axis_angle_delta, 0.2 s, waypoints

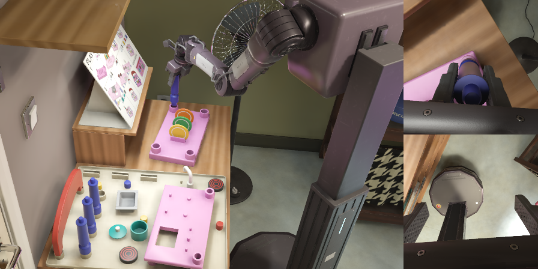R 410 -171 1220, 0 0 -100, 0 -100 0, 110. L 659 199 936, 29 8 -95, 28 -96 0, 31. Base. Camera -754 1027 1995, 64 -45 -63, -53 -85 7

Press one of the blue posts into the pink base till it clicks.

right position: 0.0 0.0 0.0; rotation: -0.40 -0.91 -0.01 0.1
left position: 0.0 0.0 -2.3; rotation: 0.64 0.77 0.00 0.3; gripper: 2.0
base: 0.0 0.0 -0.1
